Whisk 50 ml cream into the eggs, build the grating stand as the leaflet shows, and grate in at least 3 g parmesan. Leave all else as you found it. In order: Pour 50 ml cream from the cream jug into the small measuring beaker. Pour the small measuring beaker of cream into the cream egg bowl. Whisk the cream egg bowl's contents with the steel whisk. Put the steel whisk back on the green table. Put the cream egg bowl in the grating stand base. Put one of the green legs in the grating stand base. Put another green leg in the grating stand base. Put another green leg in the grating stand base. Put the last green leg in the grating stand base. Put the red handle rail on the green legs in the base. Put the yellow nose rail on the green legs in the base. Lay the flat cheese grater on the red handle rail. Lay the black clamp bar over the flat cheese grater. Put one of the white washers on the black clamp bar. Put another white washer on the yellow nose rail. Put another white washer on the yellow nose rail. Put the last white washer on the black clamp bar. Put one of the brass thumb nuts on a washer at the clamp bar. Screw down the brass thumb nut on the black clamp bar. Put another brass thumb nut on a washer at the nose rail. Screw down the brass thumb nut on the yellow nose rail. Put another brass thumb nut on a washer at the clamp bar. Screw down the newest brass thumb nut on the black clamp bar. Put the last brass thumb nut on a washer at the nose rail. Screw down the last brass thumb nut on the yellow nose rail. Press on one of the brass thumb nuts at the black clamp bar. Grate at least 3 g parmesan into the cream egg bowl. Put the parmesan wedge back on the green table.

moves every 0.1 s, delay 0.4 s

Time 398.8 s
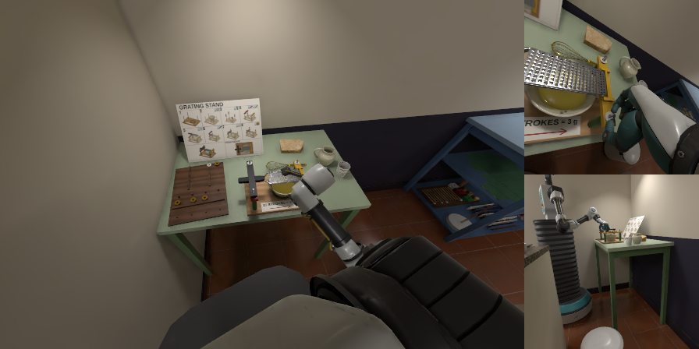C549 R548646356500600500537500593008t517530606i518562608m506543568r490541560l479540554e575627267 E474549

Rr500500502
Rr500500502l500500502
Rm500500501
hold
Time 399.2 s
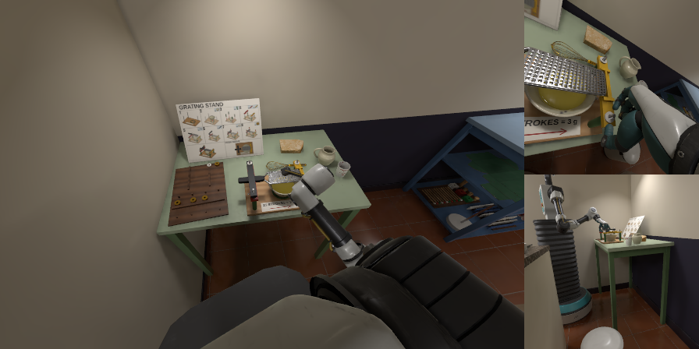C549 R548646356500600500537500593018t517523607i517570608m506543572r490540563l478540556e575627267 E474549

Rl500500501
R499496500
R499482500
R499468500l501499501
R499471500
R498485499
R498496499
hold
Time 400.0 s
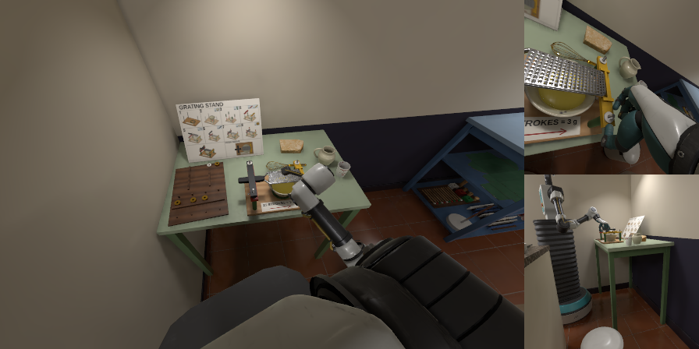C549 R548643356500600500537500593018t517524607i517570608m506543574r490540566l478540559e577625270 E474549

hold
Rt501500501i500501502m500500501
Rt501495508i500508510m500501511
Rt501482516i501522516m499515535
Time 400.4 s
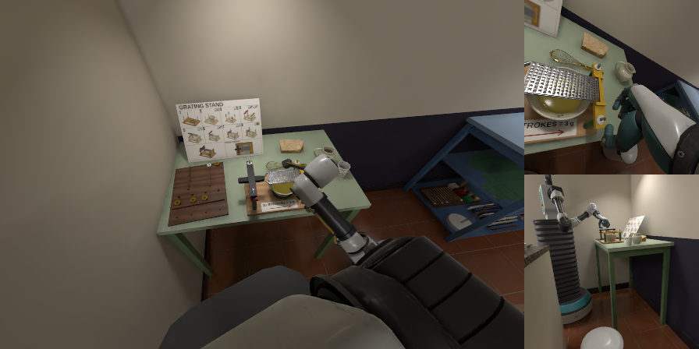C549 R548637356500600500537500593018t517524607i517570608m506543574r490540566l479539560e578624272 E474549

Rt500471515i503530513m499537546
Rt500471508i506525505m501557537
Rt499481501i506512500m501543518
Rt498492499i504504499m501527502
Ri502502500m500512499
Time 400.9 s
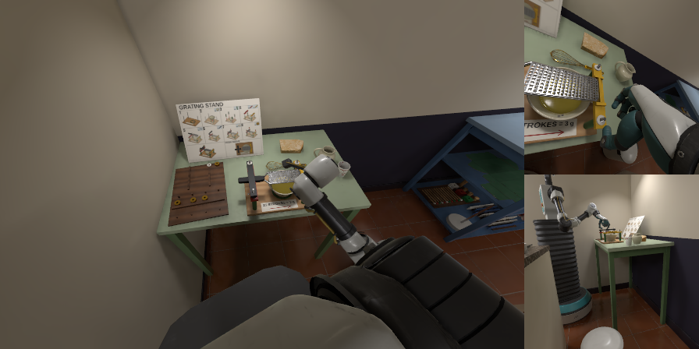C549 R548637356500600500537500593030t518517615i517580619m506544589r490540566l479539560e578624272 E474549

hold
hold
hold
hold
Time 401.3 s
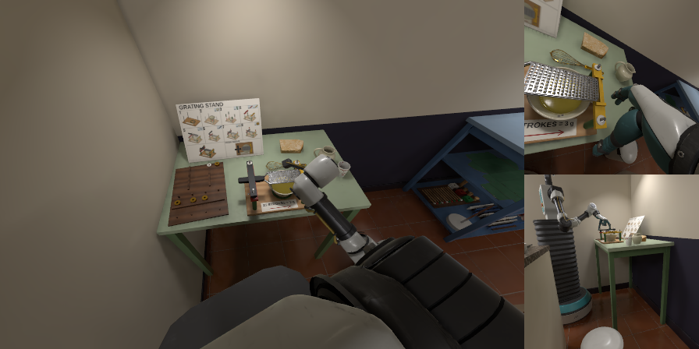C549 R548637356500600500537500593096t516488623i523605624m506601626r490540566l479539560e578624272 E474549

R494493509498493500500t499516501i500488501m500488500
R489487519495486499500
R484482529492481498500t500514500i500487500m500488500
R481483535491481498500t500511500i500489500m500488500
R479485540491481499500t500514500i500487500m500488500
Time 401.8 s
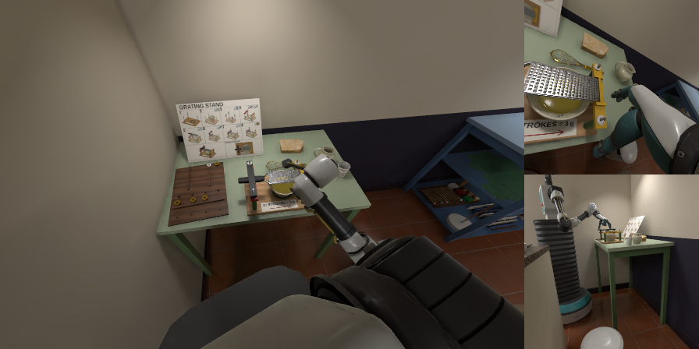C549 R548637356500600500537500593096t516489623i524606624m506606625r490540566l479539560e579624273 E474549

R478488544491481500500t500514500i500487500m500488500
R477493549493480500500t500512500i500488500m500488500
R477500553495481501500t500503500i500490500m500488500
R478509554500484502500t500502500i500495500m500495500
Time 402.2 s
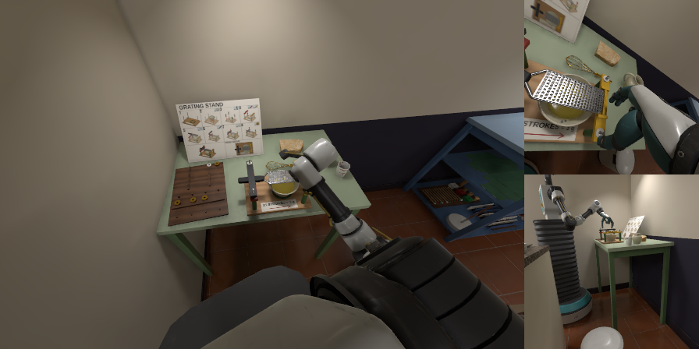C549 R543632364503600492517508598070t515506624i524590625m506591625r490540566l479539560e573622285 E474549

R480516554504489503500t500502500i500497500m501496500
R483525551508495504500m500499500l500500499
R486532547512501504500t500502500m500498500l500501500
R489539543514505504500t500503500i500498500m500498500l500500499
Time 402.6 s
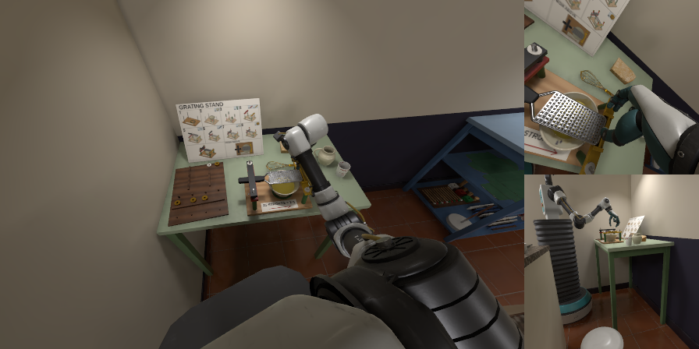C549 R536630382506598482492518598039t515520624i524574625m506575625r490540566l479539560e557619302 E474549

R491541537515507503500t500501500i500499500m500499500l500500501
R495529523511505502500
Ri500501500
hold
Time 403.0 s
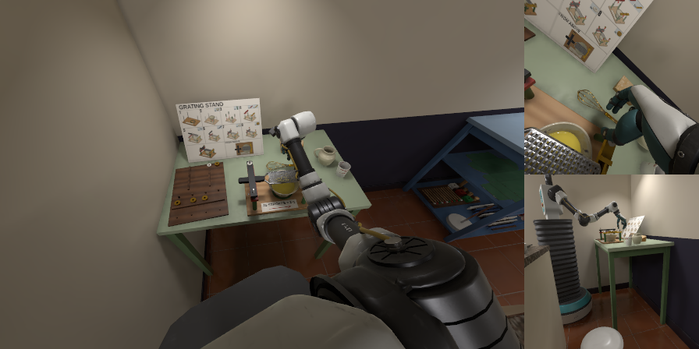C549 R529638402503599489482511598035t515522624i524571625m506572625r490540566l479539559e546614309 E474549

hold
hold
R500499499
B500499503
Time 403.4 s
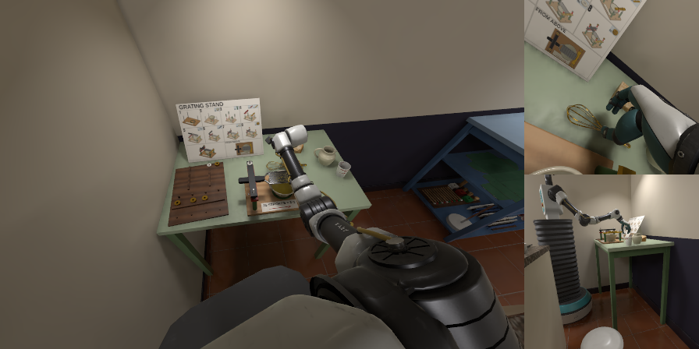C549 R526650413500600502488498599033t515523624i524571625m506571625r490540566l479539560e542615309 E474549

B501498513
B502495528
B503493543
B503491555
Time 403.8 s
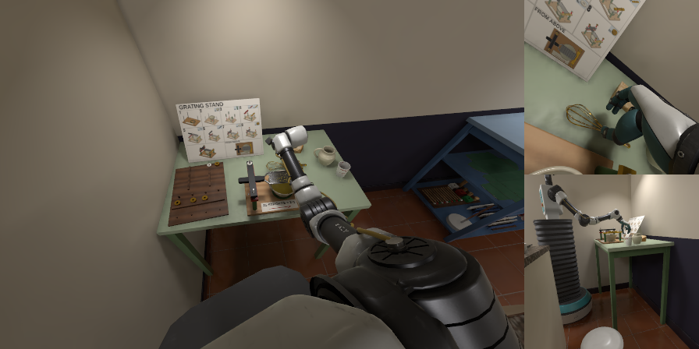C549 R526650413500600503488497599033t515523624i524571625m506571625r490540566l479539560e542615309 E474549

B504489565
B505488573
B505487578
B505487577
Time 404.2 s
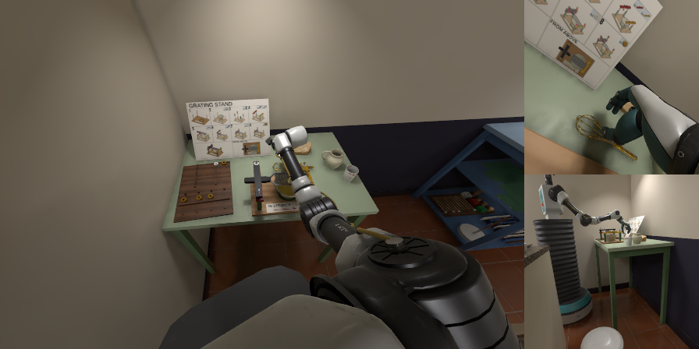C549 R527650413499600503488497599033t515523624i524571625m506571625r490540566l479539560e542615310 E474549

B505487575
B505489570
B504490562
B503492550
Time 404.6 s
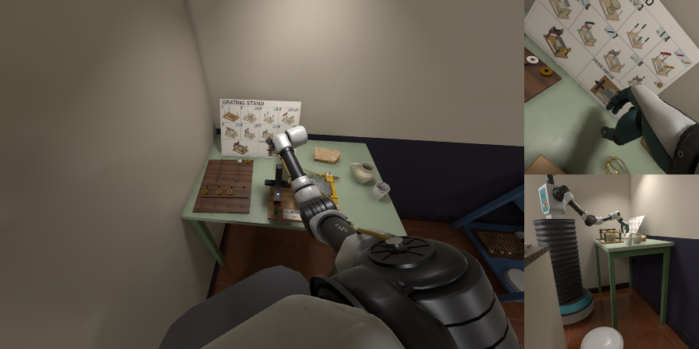C549 R526650413500600503488497599033t515523624i524571625m506571625r490540566l479539560e541615309 E474549

B502494535
B501497520
hold
hold
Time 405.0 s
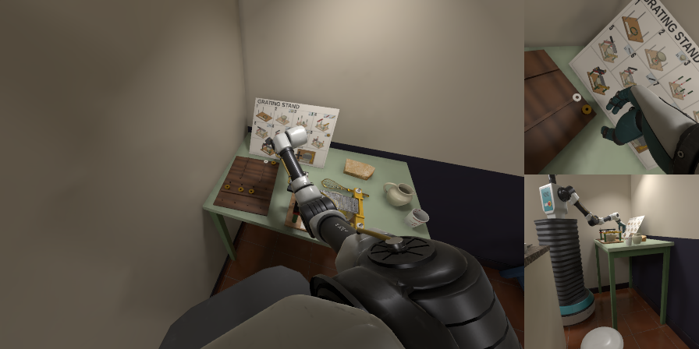C549 R526650413500600503488497599033t515523624i524571625m506571625r490540566l479539560e541615309 E474549

hold
hold
hold
R490514508498500500500
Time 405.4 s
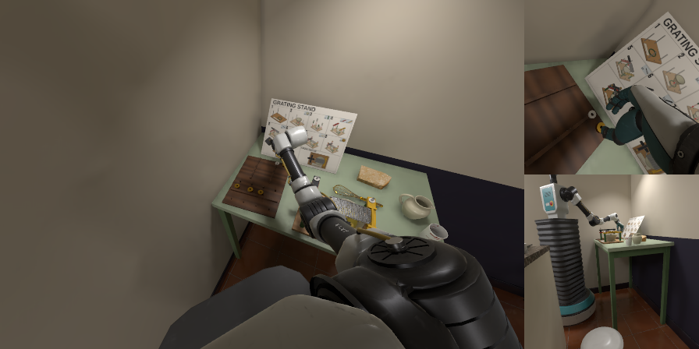C549 R526650412500600503488497599033t515523624i524571625m506571625r490540566l479539560e542615308 E474549

R481529515497500500500
R479529514497499500500
R488514507499499499500
hold
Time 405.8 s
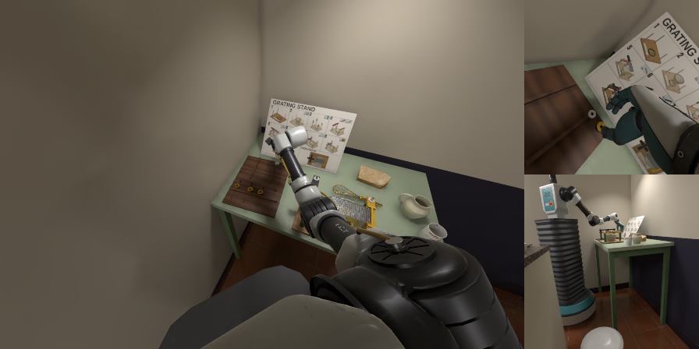C549 R526650413500600503488497599033t515523624i524571625m506571625r490540566l479539560e542615309 E474549

hold
hold
hold
hold
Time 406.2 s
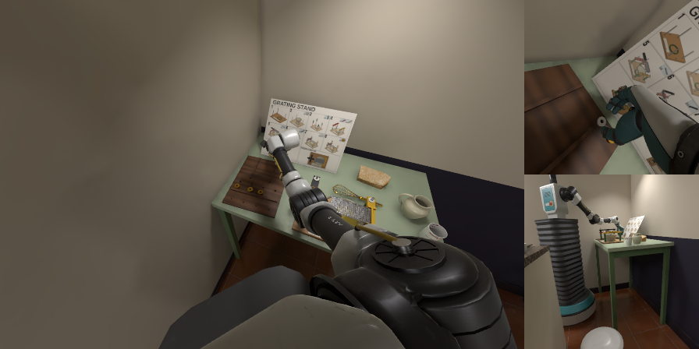C549 R521659417500600499487501599033t515523624i524571625m506571625r490540566l479539560e534610314 E474549

R499497498
hold
hold
hold
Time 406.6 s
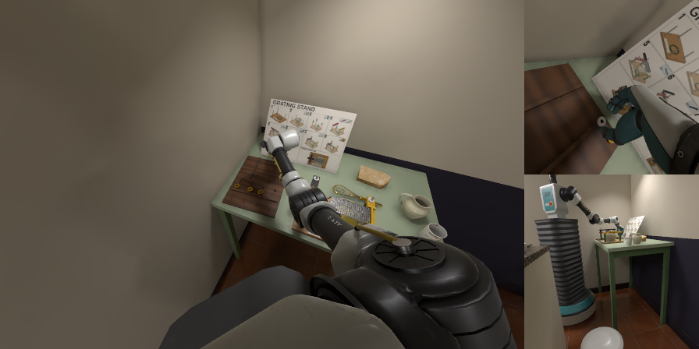C549 R521659417500600500487500599033t515523624i524571625m506571625r490540566l479539560e534610314 E474549

R500506499
R500514499
R499519498
R499516498
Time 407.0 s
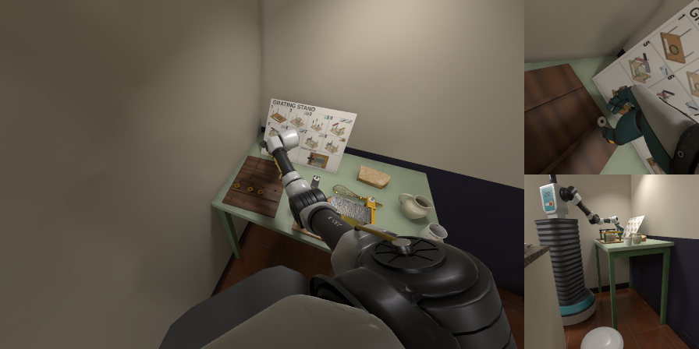C549 R521659417500600500487500599033t515523624i524571625m506571625r490540566l479539560e534610313 E474549

R499509498
hold
hold
hold
